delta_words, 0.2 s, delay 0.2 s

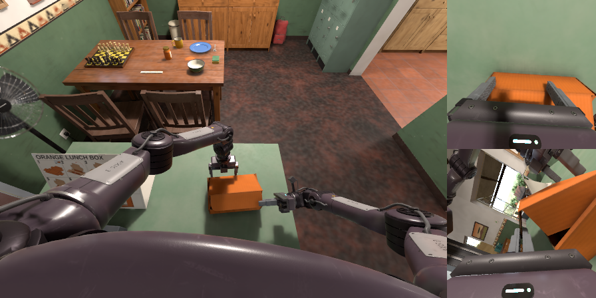R 157 708 209, -100 0 -8, -4 85 53, 4. L -1 775 375, 1 99 -12, 100 0 7, 110. Base. Camera 851, 0 83 56, 100 0 0

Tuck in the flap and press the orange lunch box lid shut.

R right 31 up 3 away 3 tipright 2 open 52 L right 0 tipaway 0 B500500500
